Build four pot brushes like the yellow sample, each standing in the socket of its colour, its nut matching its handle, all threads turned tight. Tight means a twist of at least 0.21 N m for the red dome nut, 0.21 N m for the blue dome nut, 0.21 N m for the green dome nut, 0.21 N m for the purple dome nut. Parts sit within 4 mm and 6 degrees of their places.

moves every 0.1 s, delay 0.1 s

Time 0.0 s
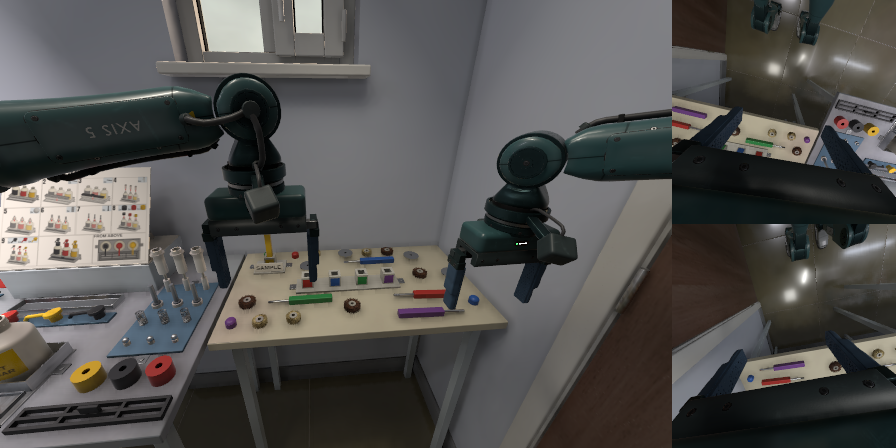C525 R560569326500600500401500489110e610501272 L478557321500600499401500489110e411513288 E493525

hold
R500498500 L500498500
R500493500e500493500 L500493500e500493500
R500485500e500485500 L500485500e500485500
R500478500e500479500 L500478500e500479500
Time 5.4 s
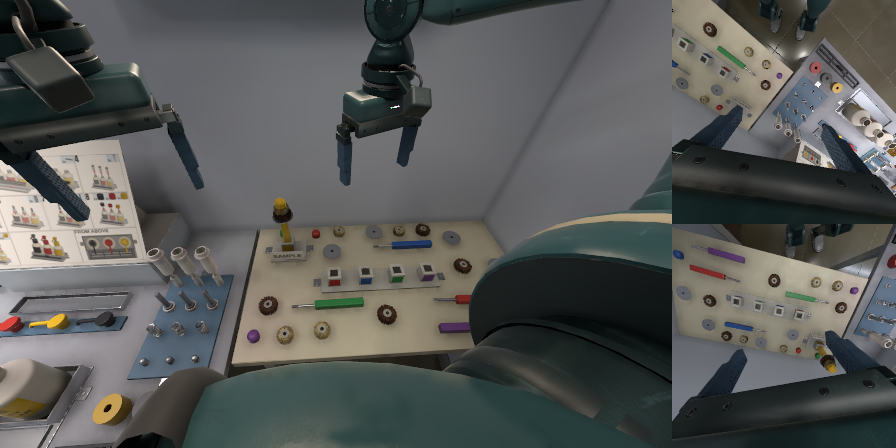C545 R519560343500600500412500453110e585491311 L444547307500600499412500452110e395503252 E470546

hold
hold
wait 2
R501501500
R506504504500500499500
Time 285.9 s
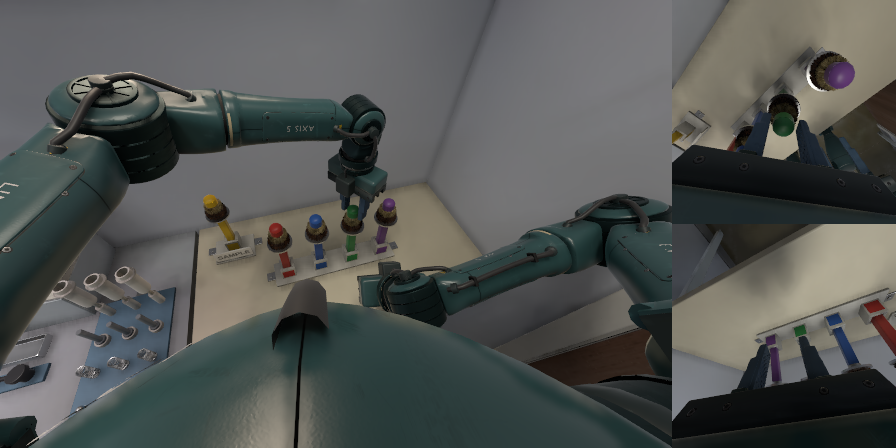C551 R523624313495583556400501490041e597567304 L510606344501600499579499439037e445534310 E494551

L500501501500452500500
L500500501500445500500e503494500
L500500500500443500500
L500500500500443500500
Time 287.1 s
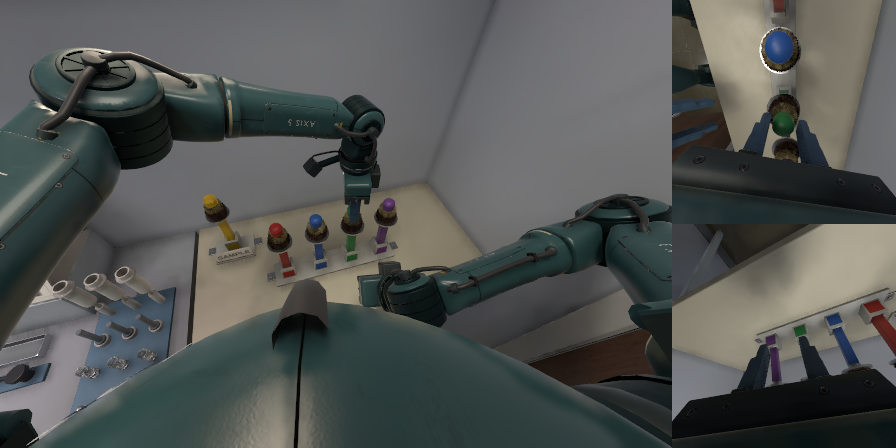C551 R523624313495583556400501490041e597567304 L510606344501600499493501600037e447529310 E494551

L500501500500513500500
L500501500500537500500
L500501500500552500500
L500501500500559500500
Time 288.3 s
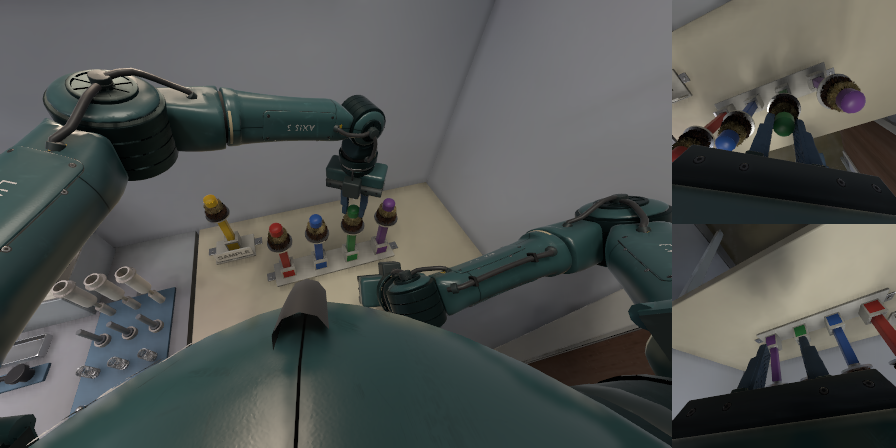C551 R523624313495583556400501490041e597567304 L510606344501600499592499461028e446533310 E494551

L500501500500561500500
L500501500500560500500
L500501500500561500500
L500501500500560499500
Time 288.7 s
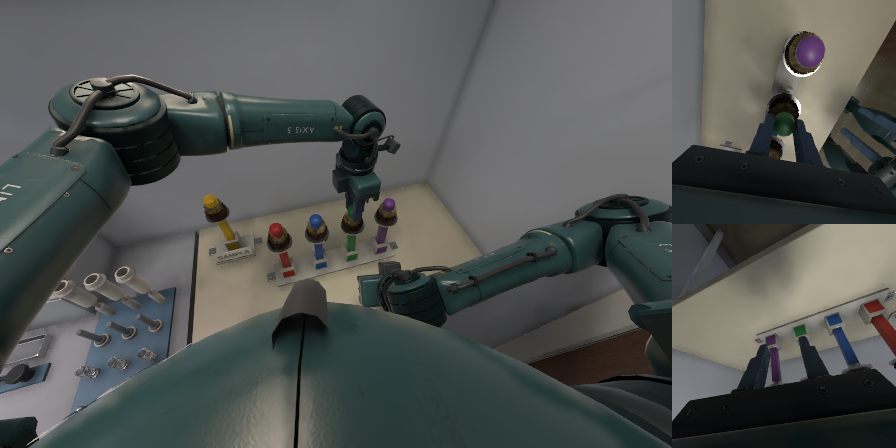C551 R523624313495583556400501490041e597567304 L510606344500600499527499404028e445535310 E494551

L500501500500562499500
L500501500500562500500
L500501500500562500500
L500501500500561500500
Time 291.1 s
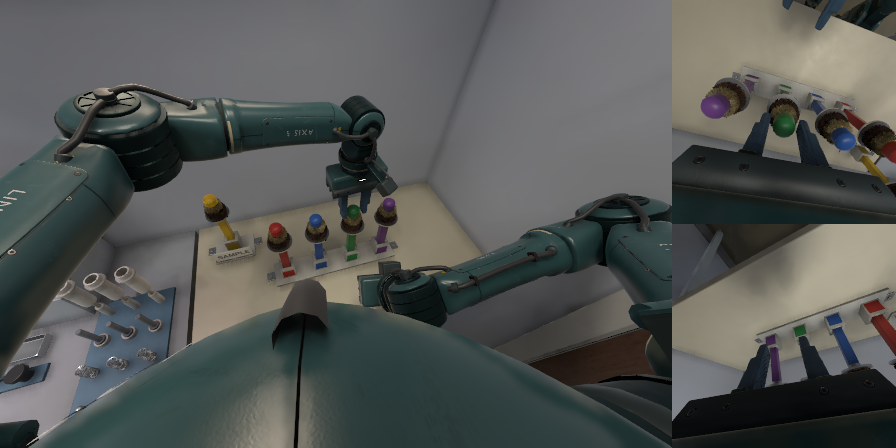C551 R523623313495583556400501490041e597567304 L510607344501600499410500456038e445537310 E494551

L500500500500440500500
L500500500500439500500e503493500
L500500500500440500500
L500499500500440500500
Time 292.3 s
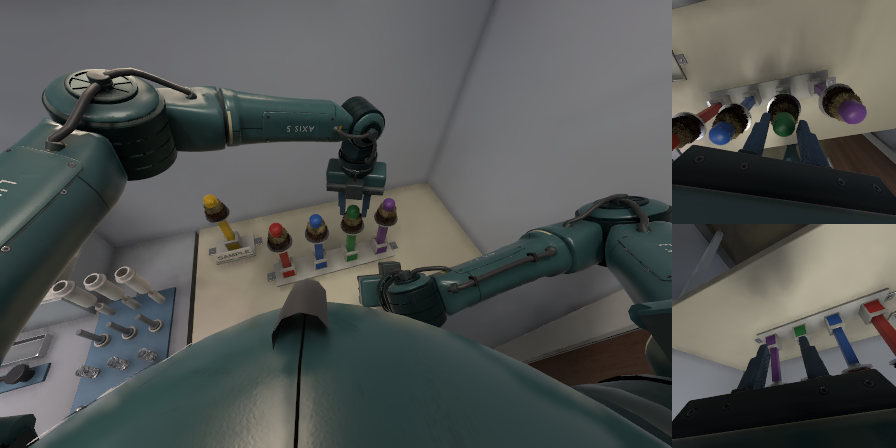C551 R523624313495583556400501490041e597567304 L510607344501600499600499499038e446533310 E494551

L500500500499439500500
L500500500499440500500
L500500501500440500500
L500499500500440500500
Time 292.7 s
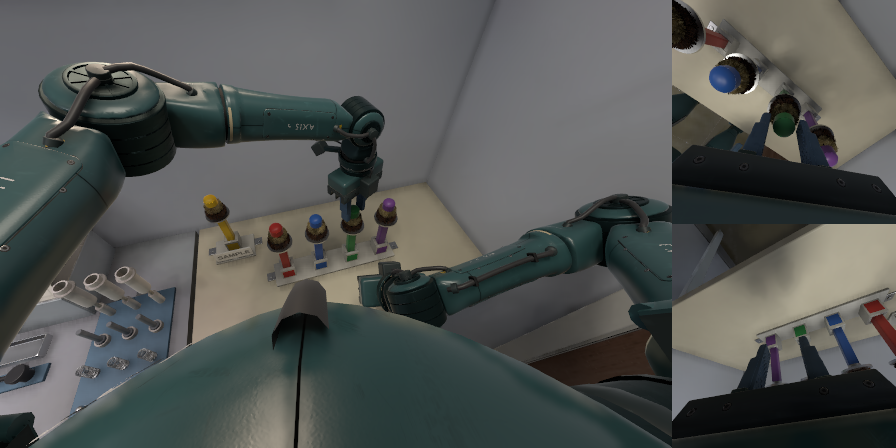C551 R523624313495583556400501490041e597567304 L510607344501600498564501577038e446532310 E494551

L500499500500441500500
L500500500500450500500e503492499
L501500500500464500480
L500500500500493500500
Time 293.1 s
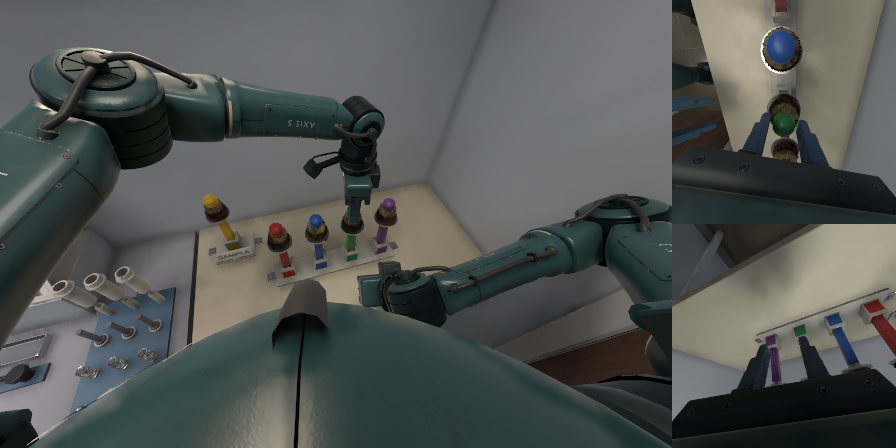C551 R523624313495583556400501490041e597567304 L510607344501600499491501600038e447529310 E494551

L500500500500520500500
L499501500500542500500
L499501500500555500500
L499501500500560501500
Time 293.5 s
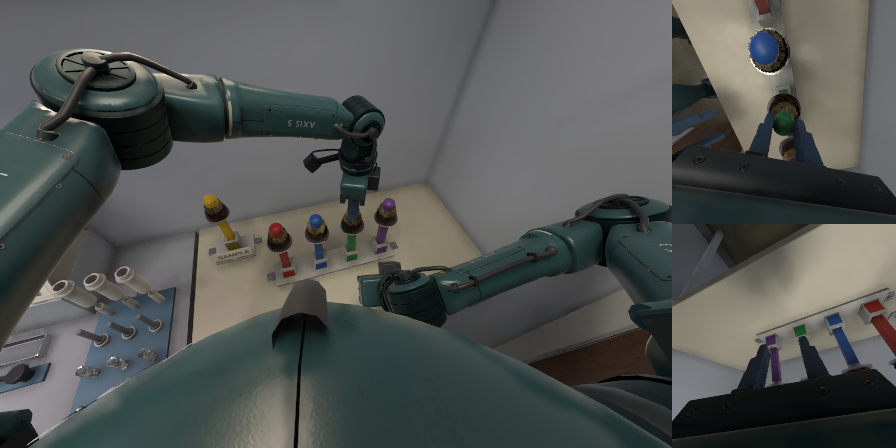C551 R523624313495583556400501490041e597567304 L510607344501600499527501596028e447529310 E494551

L500501500500561501500
L500501500500561500500
L499501500500560500500
L499501500501561500500
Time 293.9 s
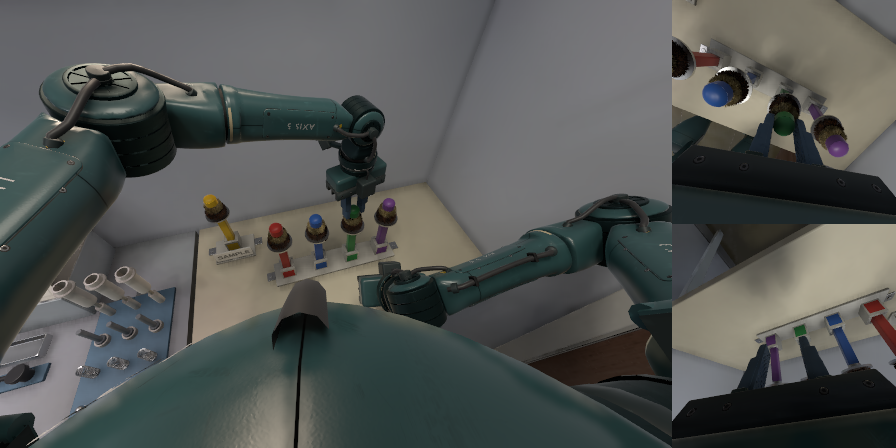C551 R523624313495583556400501490041e597567304 L510607344501600498592500540028e446532310 E494551

L500501500501561500500
L500501501500561500500
L500501501500562500500
L500501500501560500500
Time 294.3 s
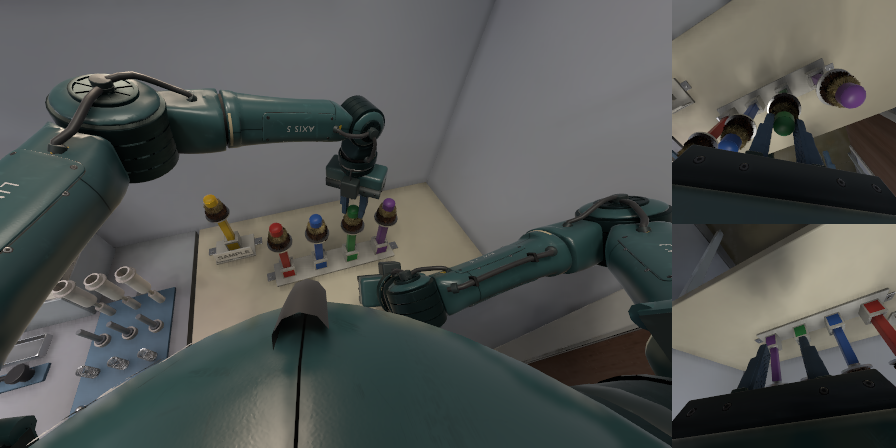C551 R523624313495583556400501490041e597567304 L510607344501600498588498453028e445534310 E494551

L500501500501560500500
L500501501500561500500
L500501501500561499500
L501501500500561499500
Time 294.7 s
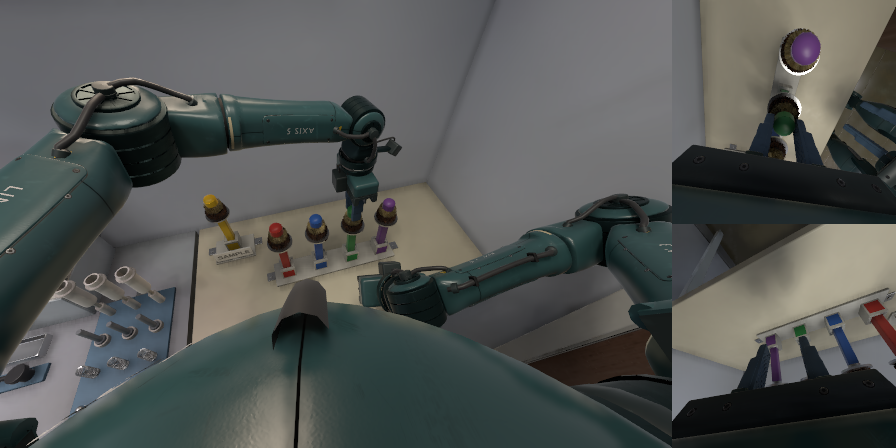C551 R523624313495583556400501490041e597567304 L510607344500600498519498402028e445536310 E494551

L501501500500560499500
L501501500500561500500
L501501499500561499500
L501501499500562499500
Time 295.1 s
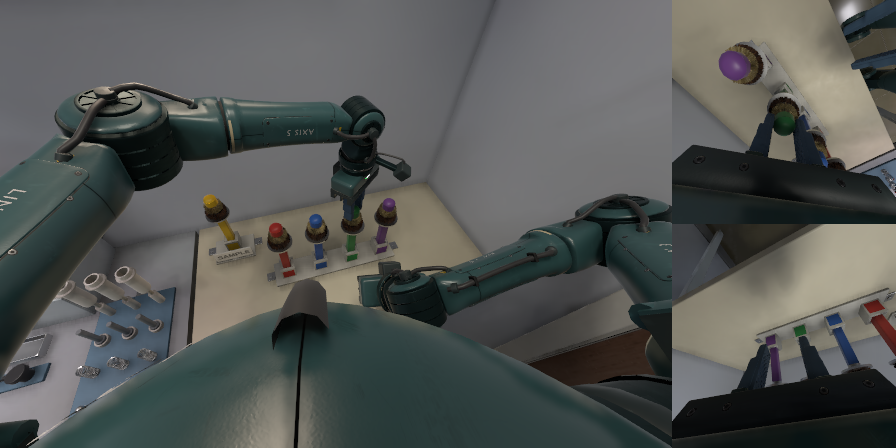C551 R523624313495583556400501490041e597567304 L510607345500600499436499424028e445537310 E494551

L500501499500561499500
L500501500500560500500
L501501500500561500500
L501501500500562500500e501500500
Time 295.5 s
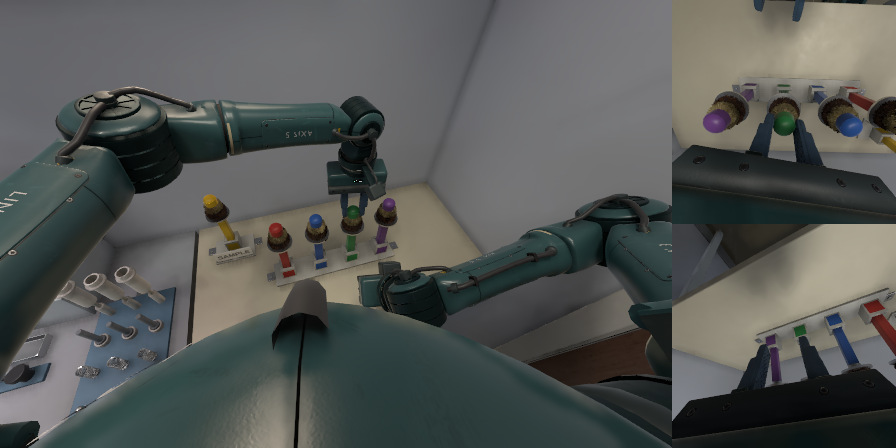C551 R523624313495583556400501490041e597567304 L510607345501600499400501502028e444538310 E494551

L500501499500559500500
L500501499499549500500
L500501500499538500500
L500501500499521500500
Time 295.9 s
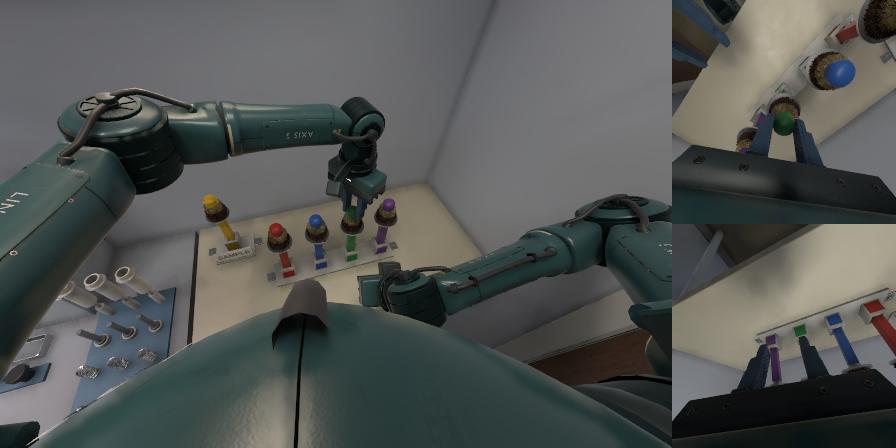C551 R523624313495583556400501490041e597567304 L510607344501600499431501573028e444538310 E494551

L500501499500507500500
hold
hold
L500501500499486500510
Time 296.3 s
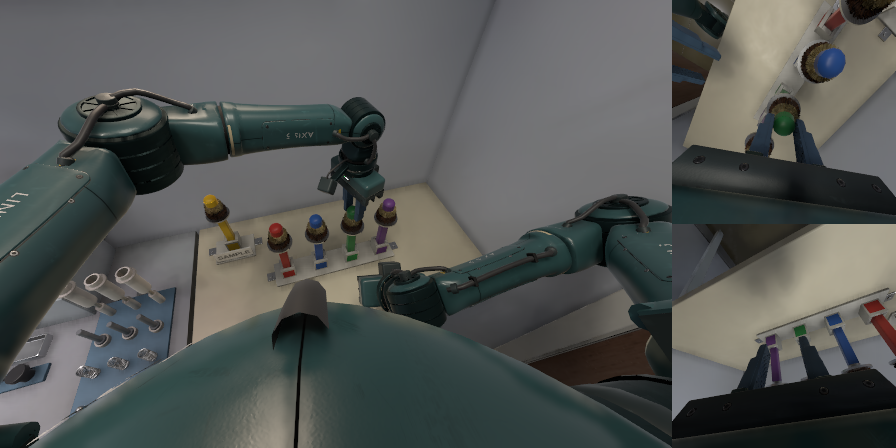C551 R523624313495583556400501490041e597567304 L510607344501600499441501580028e444538310 E494551

L500501500499471500509
L500501500499455500500
L500500500500445500500
L500500500500440500500
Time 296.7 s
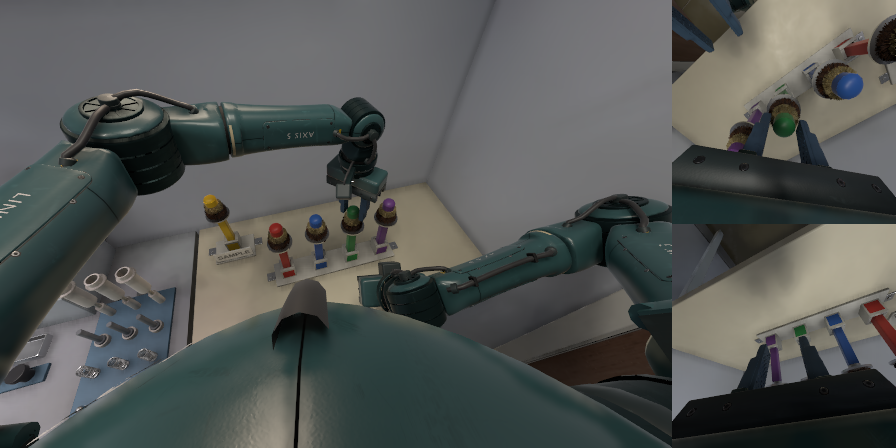C551 R523624313495583556400501490041e597567304 L510607344500600498410501543037e445539310 E494551

L500500500500439500500
L500500501500440500500e500494500
L500499500500439500500
L500499500500440500500
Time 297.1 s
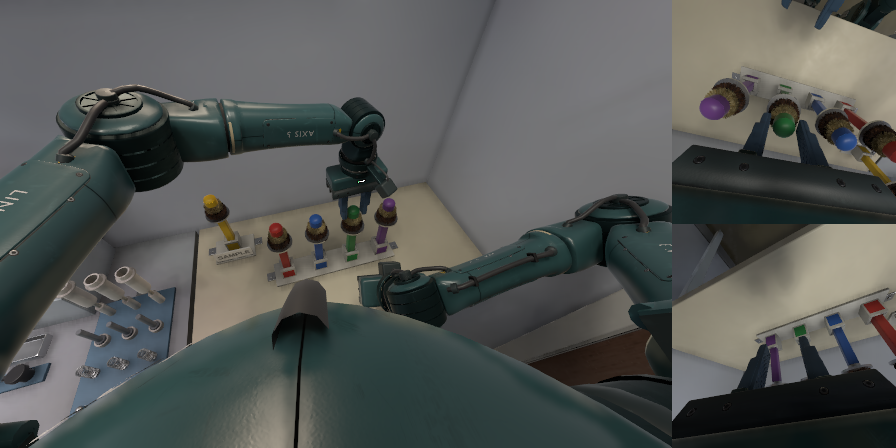C551 R523624313495583556400501490041e597567304 L510607344501600499410500457037e445537310 E494551

L500500500500440500500
L500500501500439500500
L500500500500439500500
L500500500500440500500
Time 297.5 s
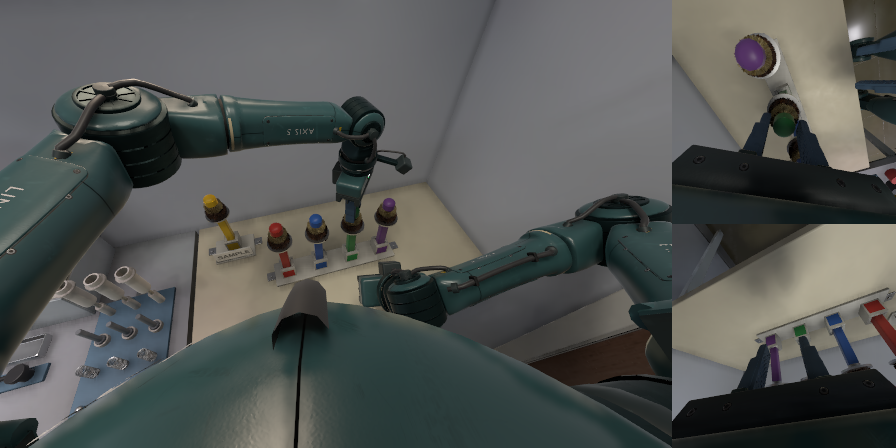C551 R523623313495583556400501490041e597567304 L510607344501600498477499403037e445536310 E494551

L500500500500439500500
L500500500500439500500
L500500500500440500500
L500500500500439500500
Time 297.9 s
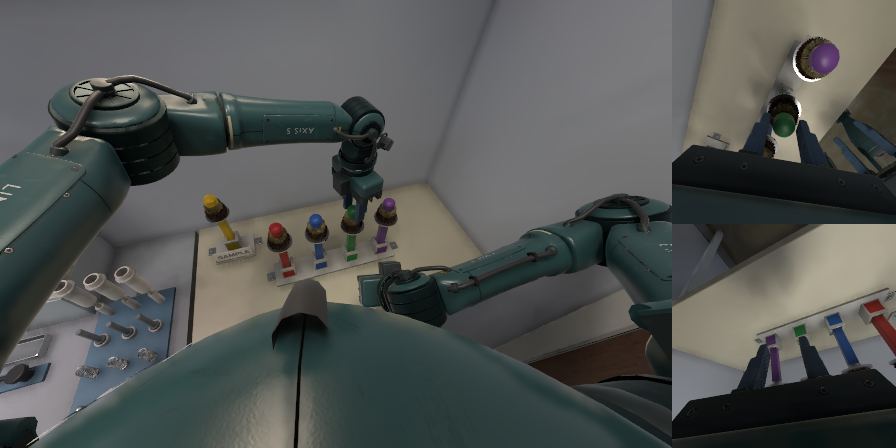C551 R523624313495583556400501490041e597567304 L510607344501600499561498421037e445535310 E494551

L500500500500439500500
L500500500500440500500
L500500500500439500500
L500500500499439500500
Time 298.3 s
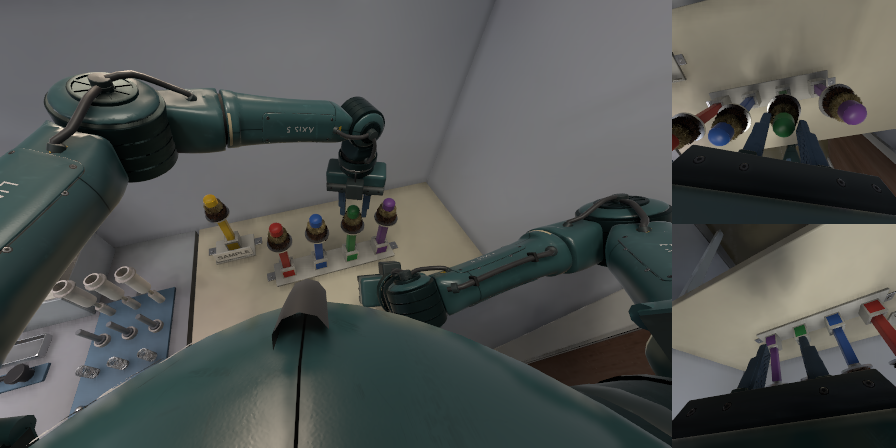C551 R523624313495583556400501490041e597567304 L510607344501600499600499498037e445534310 E494551

L500500500499439500500e504494500
L500500500500440500500
L500500500500440500500
L500499500500440500500
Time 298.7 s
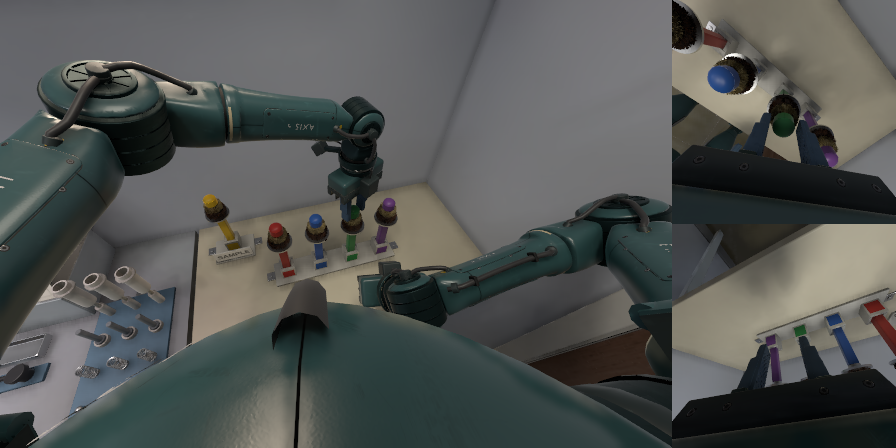C551 R523623313495583556400501490041e597567304 L510607344501600499564500577037e446531310 E494551

L500499500500441500500
L500500500500450500500
L500500500499465500481
L500500500499493500500
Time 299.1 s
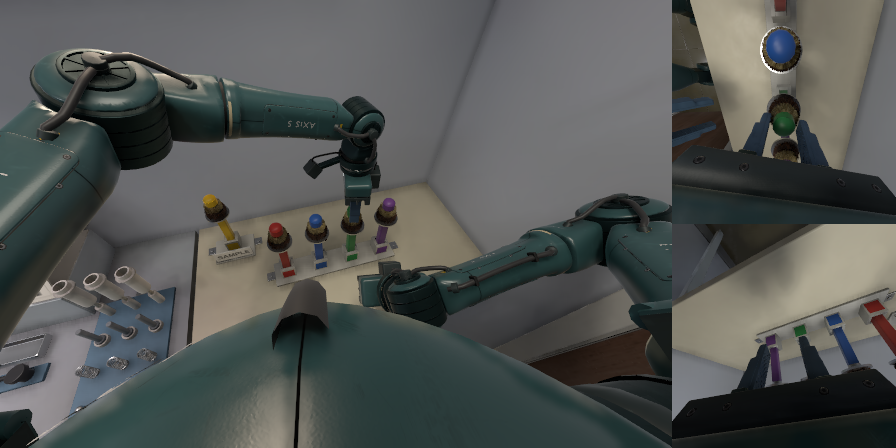C551 R523623313495583556400501490041e597567304 L510607344501600499491501600037e447529310 E494551

L500500500500521500500
L500500500500542500500
L500500500500554500500
L500501500500560500500
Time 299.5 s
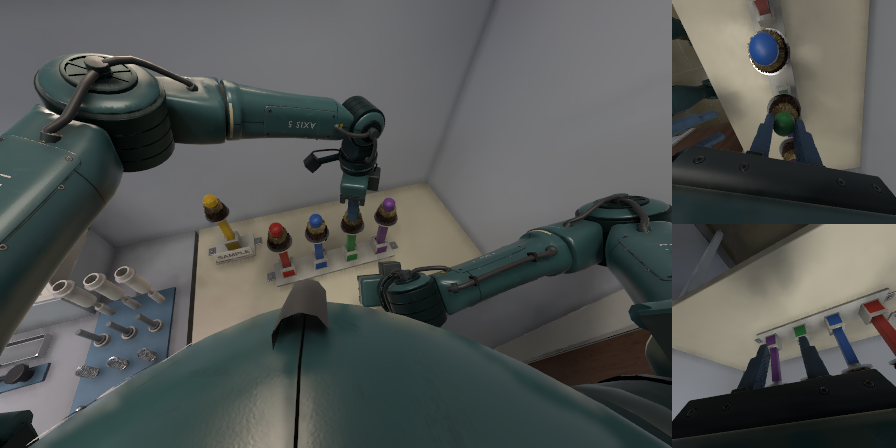C551 R523623313495583556400501490041e597567304 L510607344501600498527501596027e447530310 E494551

L499501500501561500500
L499501500501562500500
L500501500500561500500
L500501500500560500500
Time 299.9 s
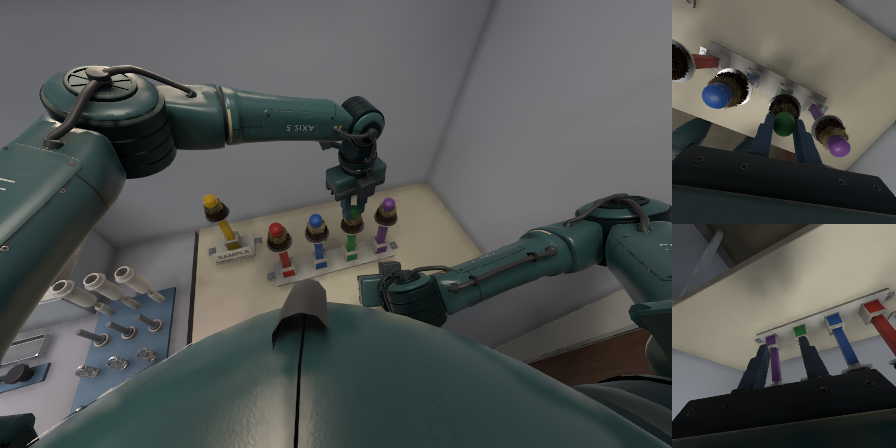C551 R523623313495583556400501490041e597567304 L510607344501600499592500538027e446532310 E494551

L500501500500560500500
L500501500500561500500
L500501500500560500500
L500501500500561499500
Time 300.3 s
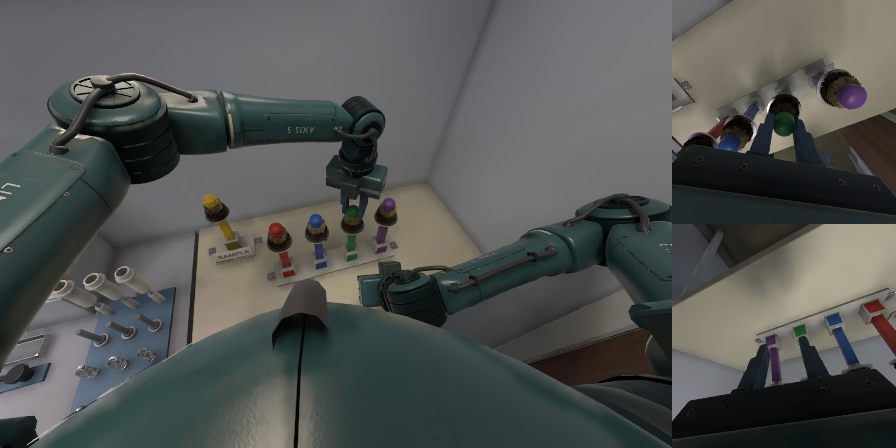C551 R523623313495583556400501490041e597567304 L510607344500600498588499453027e446534310 E494551

L500501500500561499500
L500501500500561500500
L500501500500560500500
L500501500500561500500e500500500
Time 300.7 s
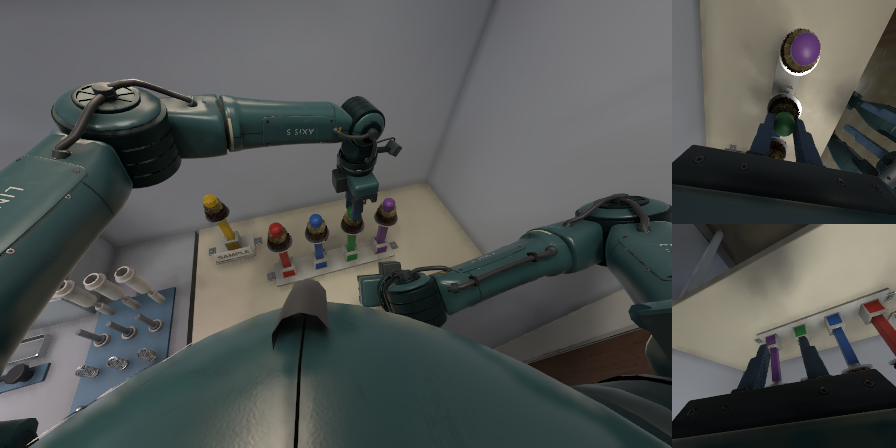C551 R523623313495583556400501490041e597567304 L510607344500600499518499402027e445536310 E494551

L500501500500561500500
L500501500500562500500
L500501500500560500500
L500501500500561500500
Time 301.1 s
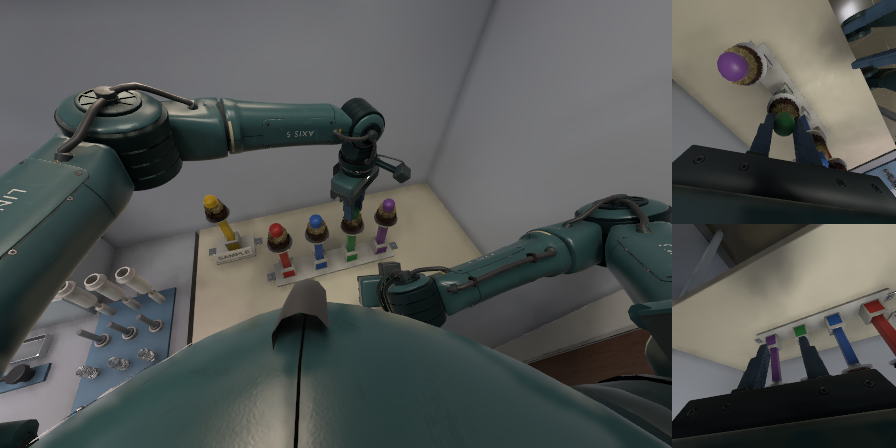C551 R523624313495583556400501490041e597567304 L510607344501600499435500424027e445537310 E494551

L500501500500561500500
L500501500500562500500
L500501500500561500500
L500501500499560500500
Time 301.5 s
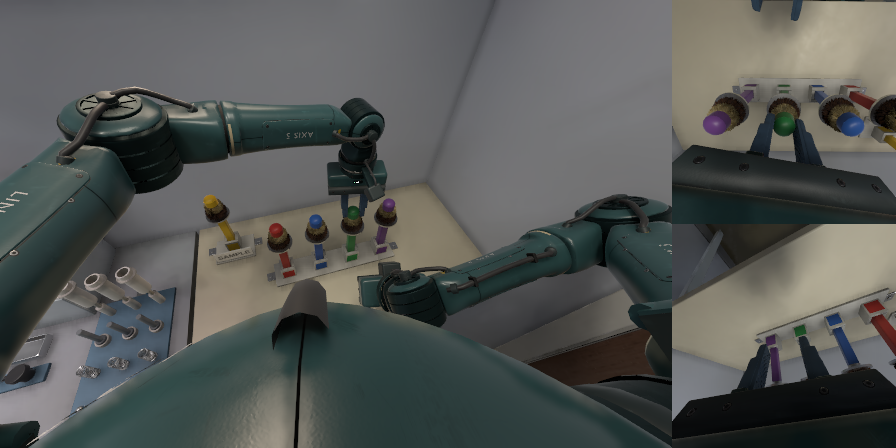C551 R523624313495583556400501490041e597567304 L510607345501600499400501504027e444538310 E494551

L500501500500559500500
L500501499500551500500
L500501499500538500500
L500501500500521500500
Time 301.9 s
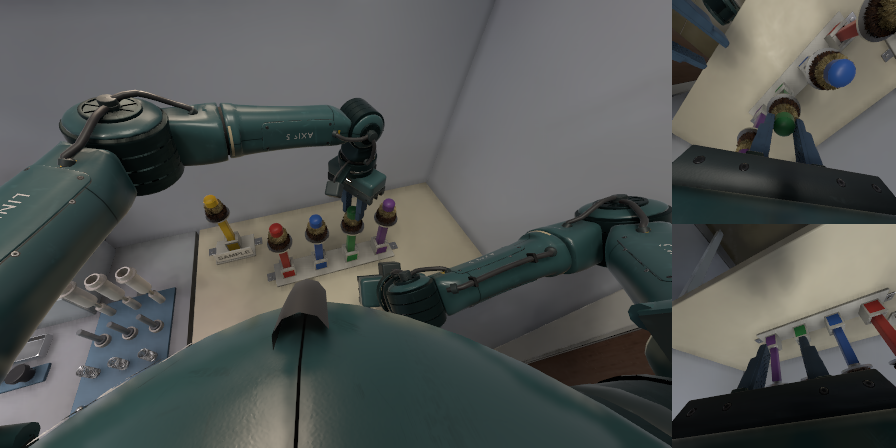C551 R523624313495583556400501490041e597567304 L510607344501600499432501573027e444539310 E494551

hold
hold
hold
L500501500499486500510
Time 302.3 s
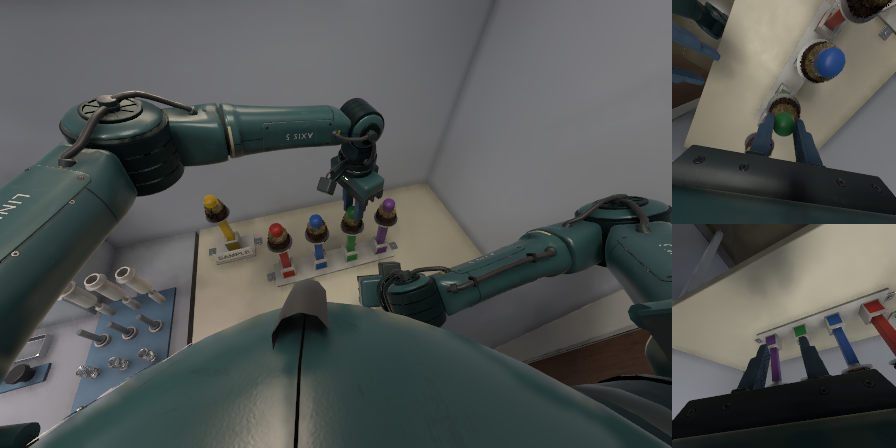C551 R523624313495583556400501490041e597567304 L510607344501600499441501581027e444539310 E494551

L500501500499471500500
L500501499500456500500
L501500500500445500500
L500499500500440500500
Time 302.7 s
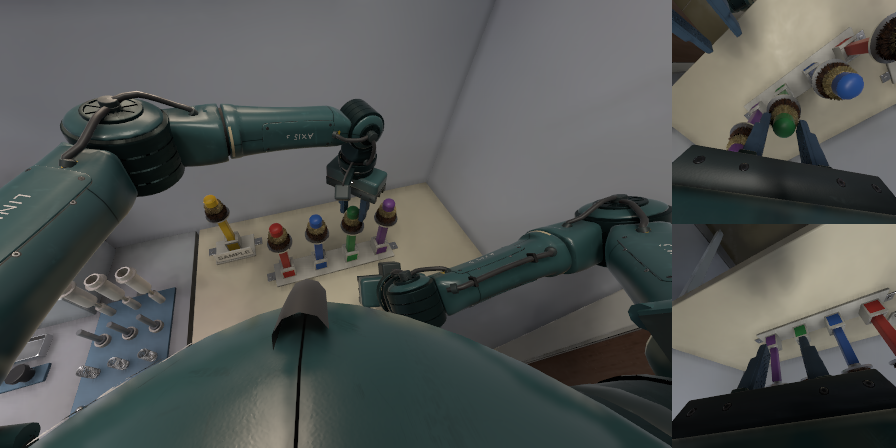C551 R523624313495583556400501490041e597567304 L510608344501600499410501544037e444539310 E494551

L500500500500438500500e502494501
L500500500500438500500
L500499500500439500500
L500499500500439500500
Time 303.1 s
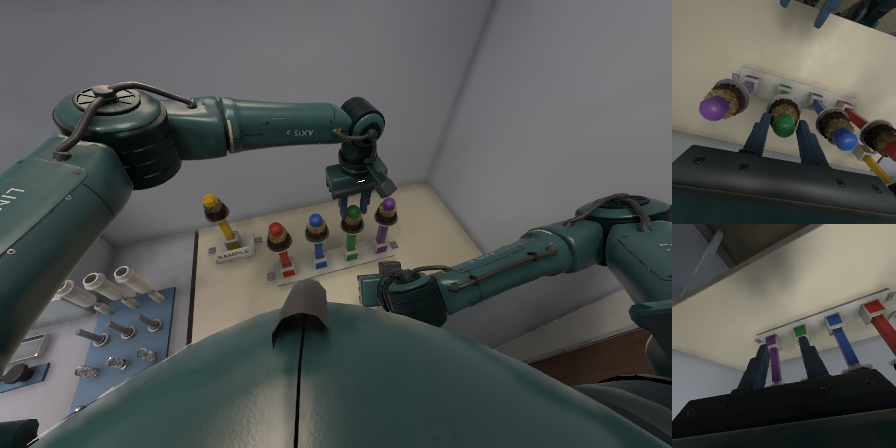C551 R523623313495583556400501490041e597567304 L510607344501600499409500457037e445537310 E494551

L500500500500439500500
L500500501500438500500
L500500501500439500500
L500500500500439500500
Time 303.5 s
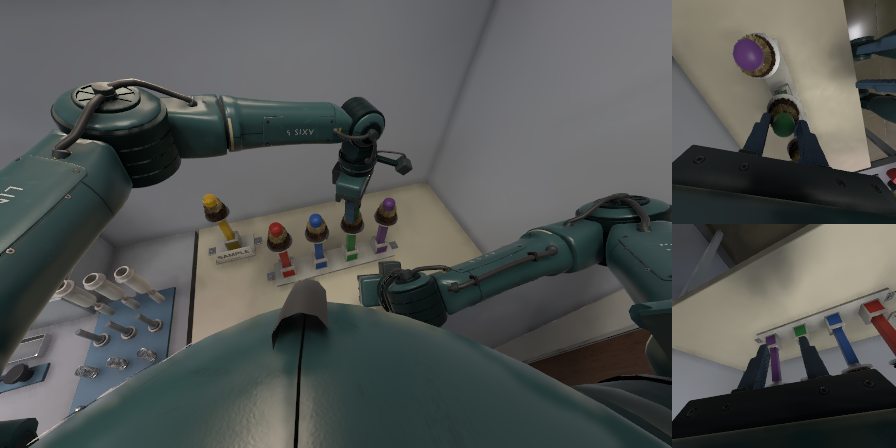C551 R523623313495583556400501490041e597567304 L510607344500600499477499403037e445536310 E494551

L500500500500439500500
L500500500500439500500
L500500500500439500500
L500500500500439500500
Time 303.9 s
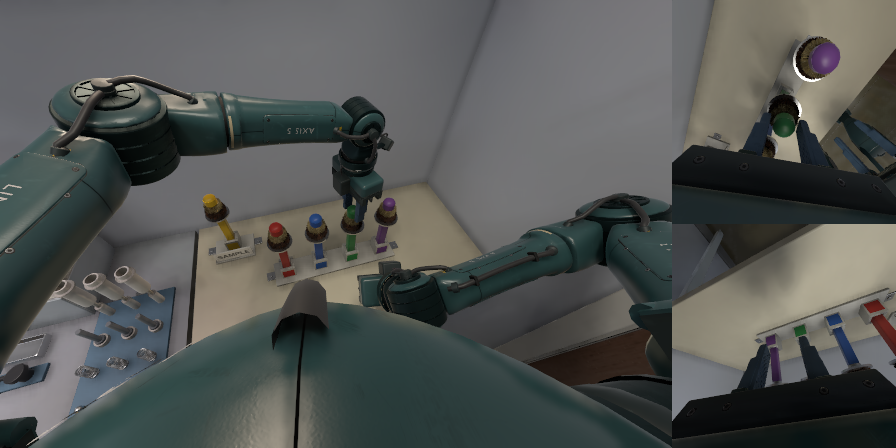C551 R523623313495583556400501490041e597567304 L510607344500600499561499421037e445535310 E494551

L500500500500439500500
L500500500500438500500
L500500500500439500500
L500500500500439500500
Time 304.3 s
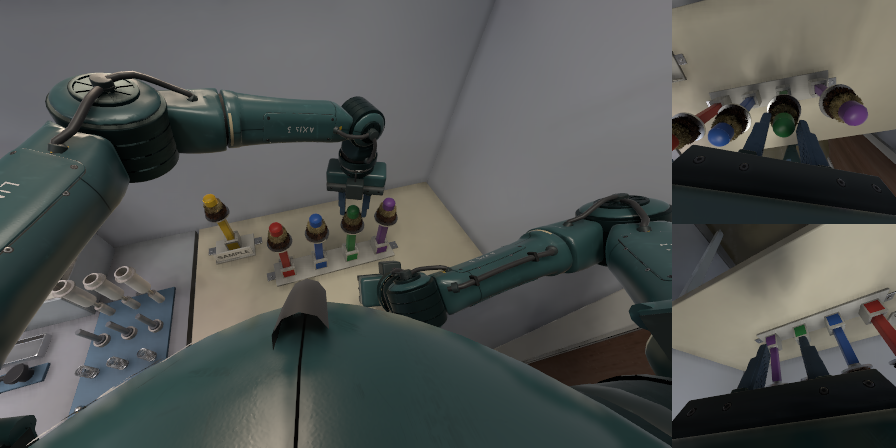C551 R523623313495583556400501490041e597567304 L510607344501600499600499499037e446534310 E494551

L500500500500439500500
L500500500500439500500e501492499
L500500500500440500500
L500500500500440500500
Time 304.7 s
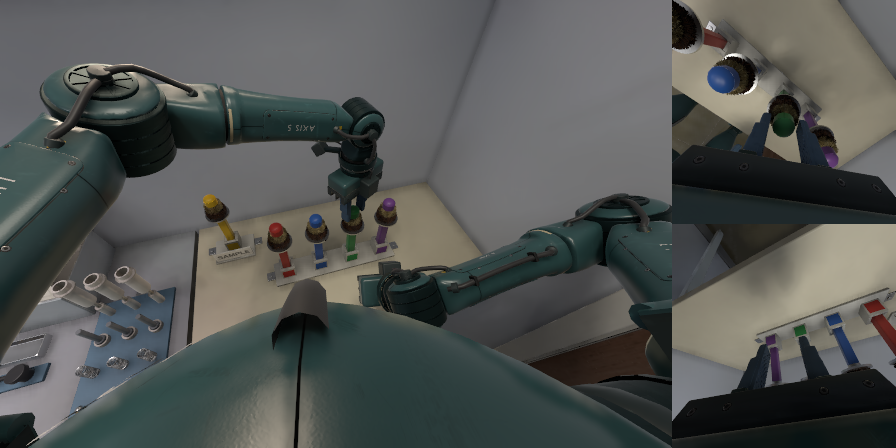C551 R523623313495583556400501490041e597567304 L510607344501600499563500578037e446532310 E494551

L500500500499442500500
L500499500500450500500
L500499500500464500481
L500500499500493500500
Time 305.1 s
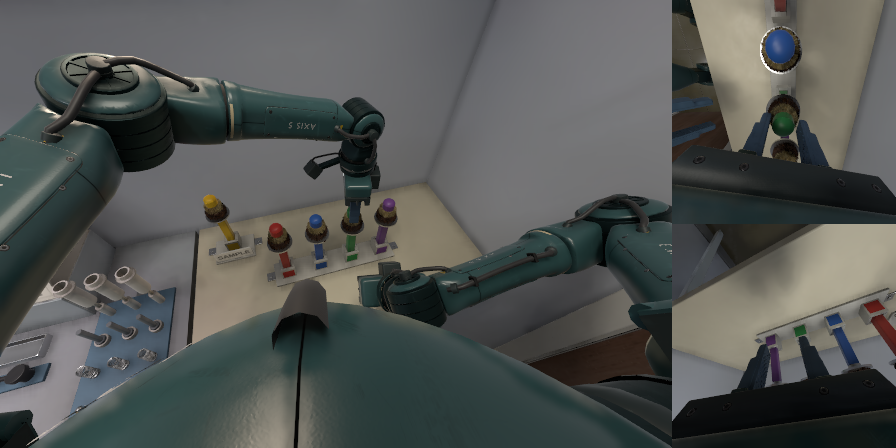C551 R523624313495583556400501490041e597567304 L510607344501600499491501600037e447530310 E494551

L500500500500521500500
L500501500500542500500
L500501500500555500500
L500501500500559500500
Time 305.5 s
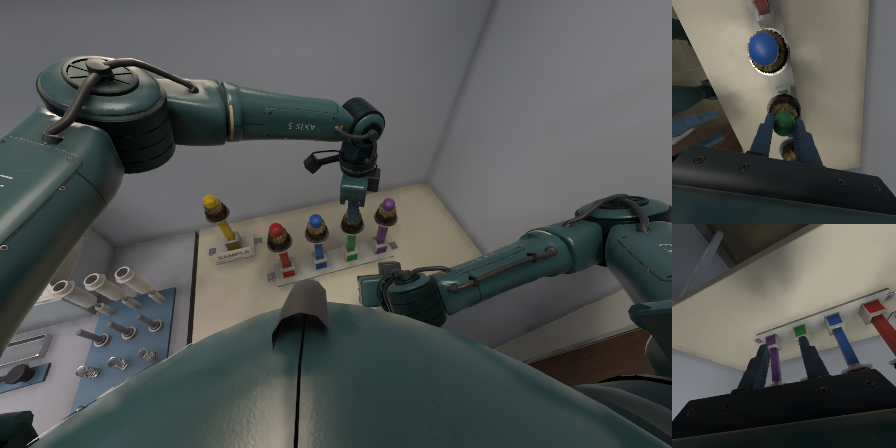C551 R523624313495583556400501490041e597567304 L510607344501600499527501596027e447531310 E494551

L500501500500561500500
L500501500500561500500
L500501500500561500500
L500501500500562500500
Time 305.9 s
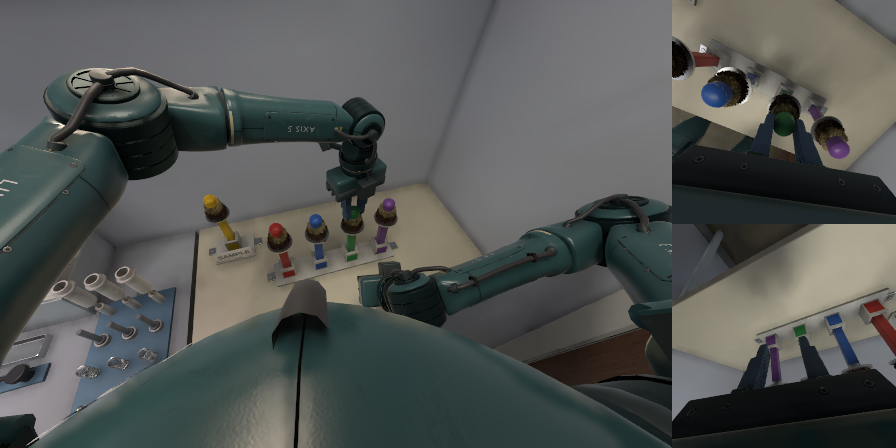C551 R523624313495583556400501490041e597567304 L510607344501600499591500540027e446533310 E494551

L500501500500562500500
L500501500500561500500
L500501500500561500500
L500501500500561500500
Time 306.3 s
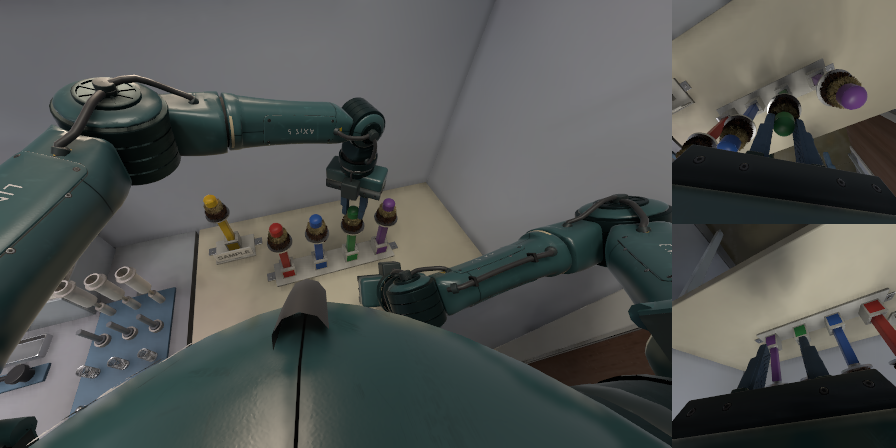C551 R523624313495583556400501490041e597567304 L510607344500600499589499454027e446535310 E494551

L500501500500561499500
L500501500500561499500
L500501500500561500500
L500501500500561500500
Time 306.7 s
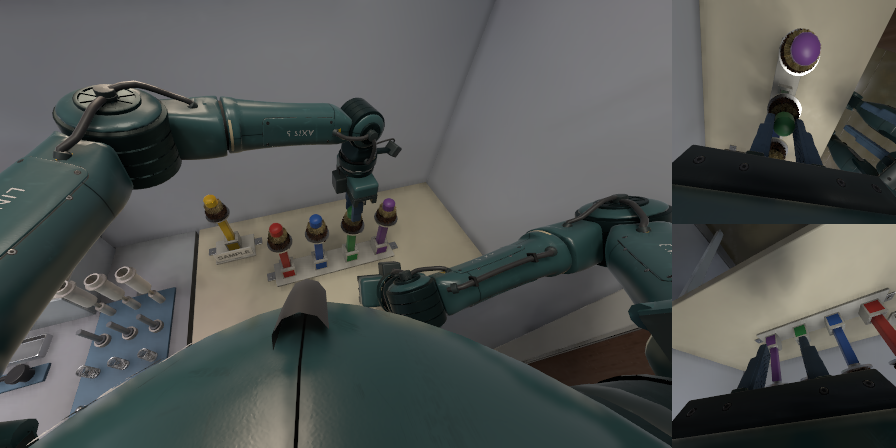C551 R523624313495583556400501490041e597567304 L510607344501600499519499402027e445536310 E494551

L500501500500561500500
L500501500500560500500
L500501500500560500500
L500501500500562500500
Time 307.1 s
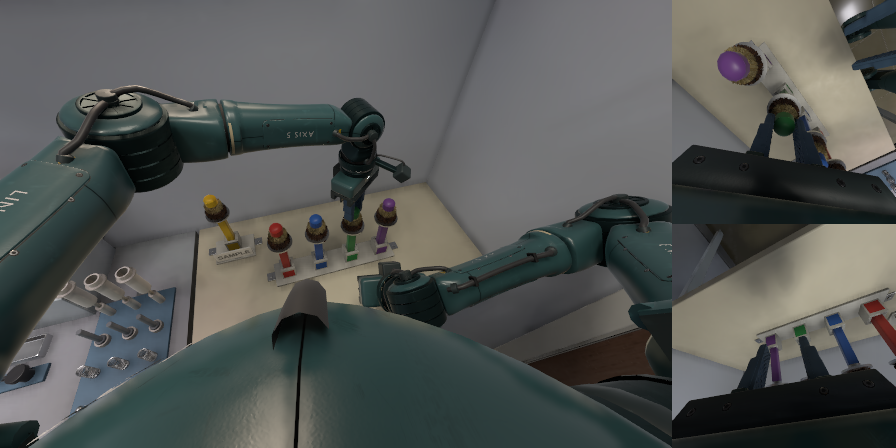C551 R523624313495583556400501490041e597567304 L510607344501600499436499423027e445538310 E494551

L500501500500562500500
L500501500500560500500
L500501500500561500500
L500501500500561500500
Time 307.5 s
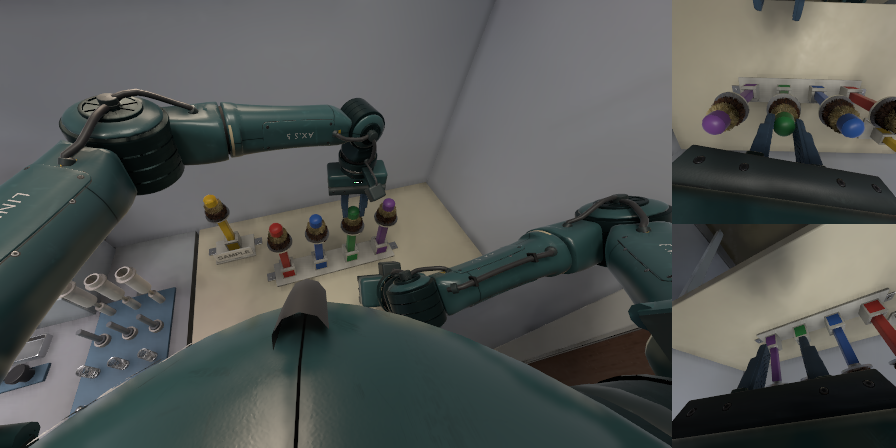C551 R523624313495583556400501490041e597567304 L510607344501600499400501503027e445539310 E494551

L500501500500559500500
L500501500500551500500
L500501500500538500500
L500501500500521500500
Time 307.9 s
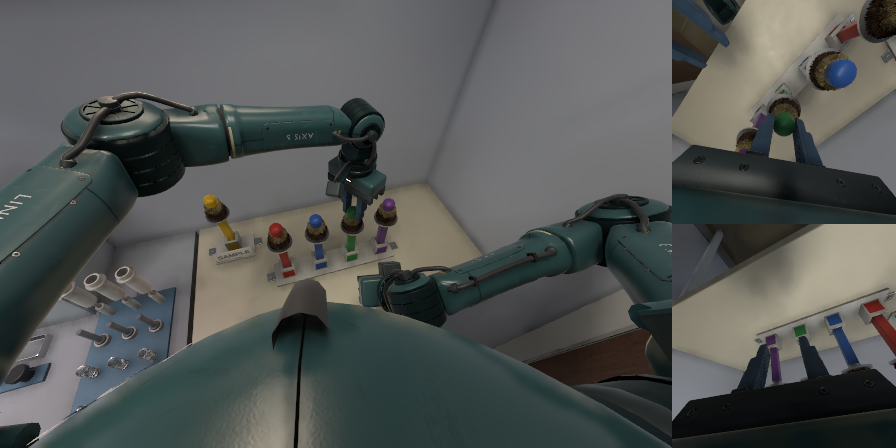C551 R523624313495583556400501490041e597567304 L510607345501600499431501573027e444539310 E494551

hold
hold
L500501500500488500510
L500501500499473500500e501497500
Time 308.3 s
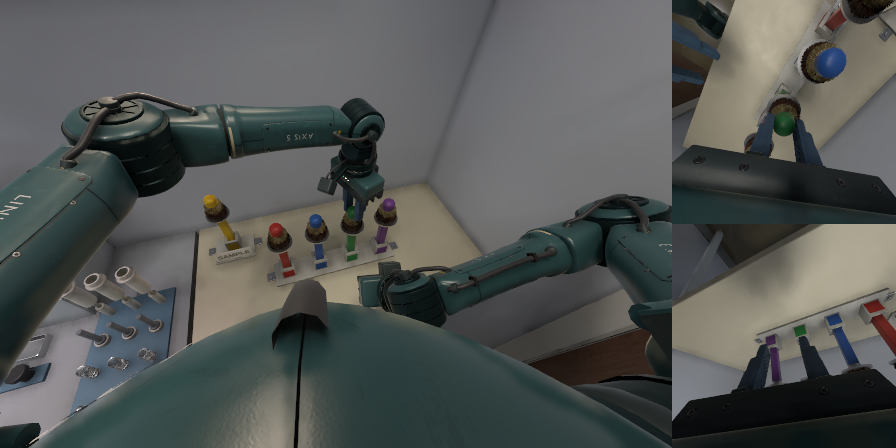C551 R523624313495583556400501490041e597567304 L510607345501600499439501579027e444539310 E494551

L500501500499459500500
L500500500500450500500
L500499500500446500500
L500499500500444500500
